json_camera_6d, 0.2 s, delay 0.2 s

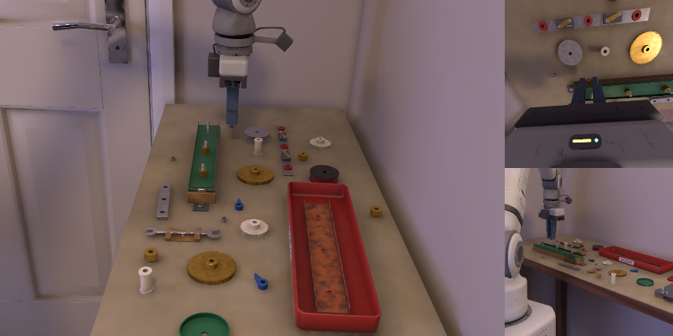R -38 -97 1003, -5 88 47, 2 47 -88, 12. Base. Camera 444, 5 -88 -47
{"arm": {"position": [-0.038, -0.097, 1.003], "rotation": [0.999, 0.034, 0.040, 0.019, 0.474, -0.881], "gripper": 0.012}, "base": [0.000, 0.000, 0.000]}

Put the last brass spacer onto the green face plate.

{"arm": {"position": [-0.080, -0.109, 0.993], "rotation": [0.999, 0.034, 0.040, 0.019, 0.473, -0.881], "gripper": 0.000}, "base": [0.000, 0.000, 0.000]}
